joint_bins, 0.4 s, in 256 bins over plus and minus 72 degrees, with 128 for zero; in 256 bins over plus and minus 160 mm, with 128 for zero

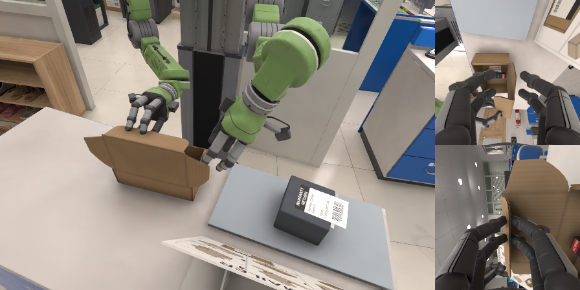R joints -43 -26 27 89 77 51 76, 531 -14 183, 100 -1 0, 0 0 -100, 0, tips 18 -7 146, 18 7 147, -18 7 146, -18 -7 146. L joints 10 10 54 52 135 161 -70, 559 184 198, 0 -41 -91, 100 0 0, 42, tips 18 29 147, 18 -29 147, -18 -29 147, -18 29 146. Torso joints 813. Base. Camera 933 253 573, -72 -13 -68, -24 97 6

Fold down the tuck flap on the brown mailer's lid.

128 128 127 128 126 129 130 1 128 128 128 128 127 127 128 126 127 128 128 128 128 128 128 128 128 128 128 84 128 128 128 128 128 128 128 128 128 128 128 128 128 128 128 128
